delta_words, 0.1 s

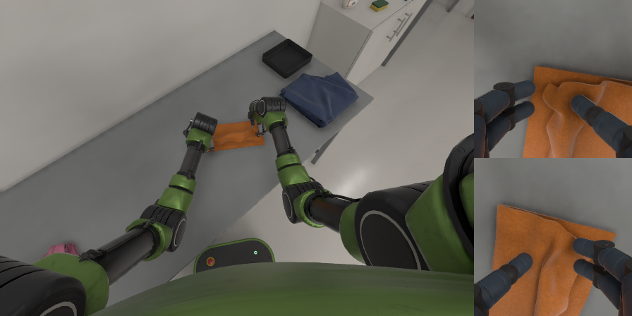R 86 835 563, 0 100 2, 46 2 -89, 39, tips 0 -29 146, 12 27 147, -12 27 147. L -126 842 488, 1 100 -2, -24 2 97, 34, tips 0 26 145, 12 -25 146, -12 -25 147. Base. Camera 883, 0 90 44, 100 0 0

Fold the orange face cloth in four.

R right 4 up 17 near 2 tipaway 2 ccw 1 tipleft 1 open 5t500497500i500502500m500502500 L left 3 up 19 tipaway 2 tipleft 1 open 7t500504500i500497500m500497500 B500500500
